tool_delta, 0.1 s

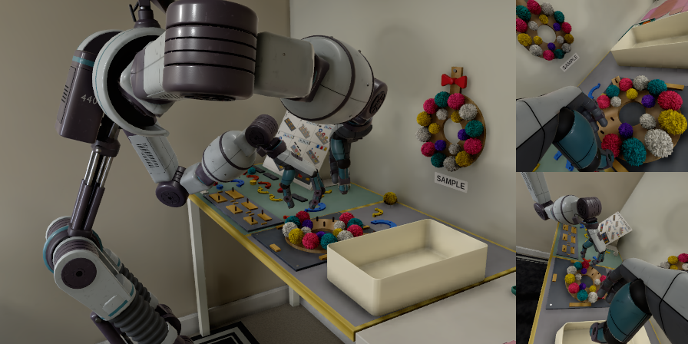R 181 363 1090, -1 100 0, 6 0 100, 49, tips 21 23 153, 33 93 154, 9 93 154. L 110 532 1407, -1 100 0, -100 -1 5, 44, tips 22 -26 153, 34 -89 155, 9 -90 154. Base. Camera 620, -1 29 96, 100 5 0

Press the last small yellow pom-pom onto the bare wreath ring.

R500500500500500500499t501500500i500499500m500499500 L500500500500499500501t500500500i500499500m500500500 B500500500
